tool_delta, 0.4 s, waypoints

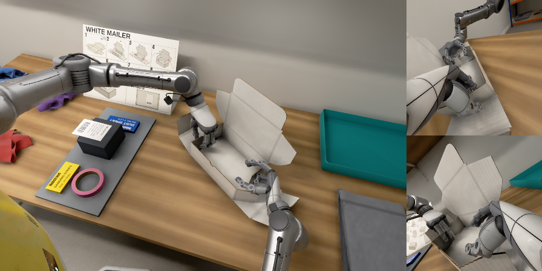R 155 685 438, -75 30 59, 58 -12 81, 49, tips 14 20 134, 25 83 135, 9 87 135, -11 44 69. L 11 706 584, -7 100 -3, -70 -3 72, 20, tips 16 -33 134, 25 -69 136, 7 -69 135, -11 -44 71. Base. Camera 754, 2 76 65, 100 -3 0

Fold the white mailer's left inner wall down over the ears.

R491498503500504501501t499500500i500499500m497499500r500500500 L500505468501499500502t500502500i500498500m500499500r500500500 B500500500
